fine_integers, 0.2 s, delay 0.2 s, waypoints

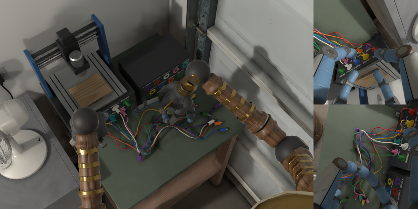R 724 -224 1024, 18 38 -91, 87 -50 -4, 0, tips 0 -4 162, 115 0 177, 0 13 161, -116 0 177. L 833 34 1032, 36 -9 -93, -9 99 -13, 62, tips 0 41 179, 40 0 179, 0 -40 179, -40 0 179. Base. Camera 157 167 2301, 42 -27 -87, -58 -81 -3
72385,-22363,102390,-24698,-14186,-5088,0,0,-352,16154,11541,20,17693,19,1253,16126,-11562,7,17696,83287,3390,103151,-1534,27696,-1545,6163,0,4076,17882,4044,-4,17921,0,-4047,17865,-4042,6,17862,0,0,0

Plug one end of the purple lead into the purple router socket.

72792,-22654,104890,-24603,-13479,-5625,0,0,226,15619,11585,19,17698,20,301,15390,-11552,6,17698,83232,3442,103172,-1538,27693,-1554,6219,0,4030,17880,4054,2,17919,-1,-4124,17864,-4030,-15,17860,11,-3,-1
